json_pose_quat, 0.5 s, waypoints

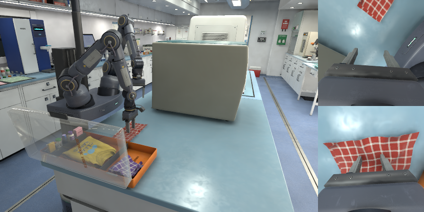R 360 -62 21, 0 1 -100, 0 -100 -1, 55. L 286 161 160, 1 -9 -100, -87 -49 4, 79. Base. Camera 932 -1031 579, -35 87 -34, 93 38 2
{"right": {"position": [0.360, -0.062, 0.021], "rotation": [0.005, -1.000, 0.001, -0.001], "gripper": 0.055}, "left": {"position": [0.286, 0.161, 0.160], "rotation": [0.037, 0.863, -0.503, 0.024], "gripper": 0.079}, "base": [0.000, 0.000, 0.000]}

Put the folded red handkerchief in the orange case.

{"right": {"position": [0.360, -0.062, 0.013]}}
